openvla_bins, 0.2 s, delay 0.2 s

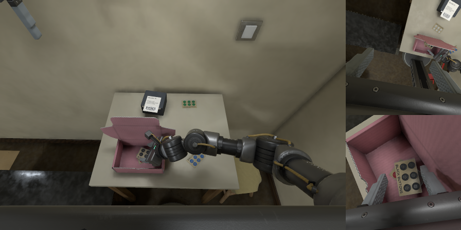R -117 167 754, -60 24 76, 36 -78 52, 64. L -383 -194 399, 0 56 83, 100 0 0, 110. Base. Head 0 56. Camera 788, 0 -56 -83

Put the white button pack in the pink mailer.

134 123 118 129 128 133 149 138 141 146 130 141 148 174 128 128 128 128 128
